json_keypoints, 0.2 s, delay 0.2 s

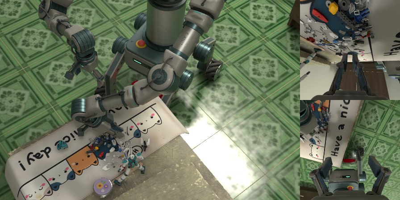R 447 -71 188, 0 1 -100, -1 -100 -1, 96. L 516 113 57, -37 48 -80, -74 -67 -6, 14. Camera 1209 637 1554, -49 -28 -83, -54 84 3
{"right": {"points": [447.7, -72.2, 307.7, 447.5, -12.7, 188.5, 446.8, -128.6, 187.0]}, "left": {"points": [560.2, 55.6, 153.2, 503.2, 101.3, 56.5, 528.4, 124.1, 58.4]}}

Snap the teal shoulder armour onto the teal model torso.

{"right": {"points": [454.5, -90.6, 313.6, 455.9, -41.7, 201.1, 451.8, -91.3, 191.0]}, "left": {"points": [549.7, 69.0, 205.0, 500.3, 95.8, 97.9, 523.2, 115.5, 96.5]}}
